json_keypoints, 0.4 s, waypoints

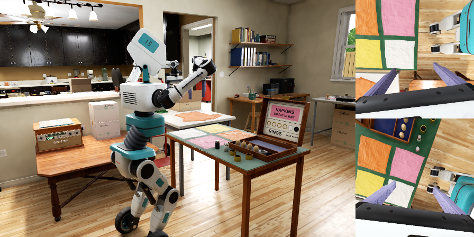R 420 -132 358, 0 0 -100, -100 0 0, 128. L 420 117 337, 0 1 -100, -100 0 0, 128. Base. Camera -835 -1364 578, 64 74 -21, 75 -66 -2
{"right": {"points": [420.2, -132.2, 478.2, 494.3, -131.8, 358.3, 346.3, -131.5, 358.2]}, "left": {"points": [419.5, 116.7, 457.3, 345.6, 117.1, 337.2, 493.6, 117.6, 337.3]}, "base": [0.0, 0.0, 0.000]}

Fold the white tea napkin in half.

{"right": {"points": [420.0, -131.1, 478.4, 494.1, -130.9, 358.5, 346.1, -130.6, 358.4]}, "left": {"points": [418.9, 116.9, 457.5, 345.2, 117.2, 337.3, 493.2, 117.7, 337.7]}, "base": [17.3, -0.9, -0.110]}
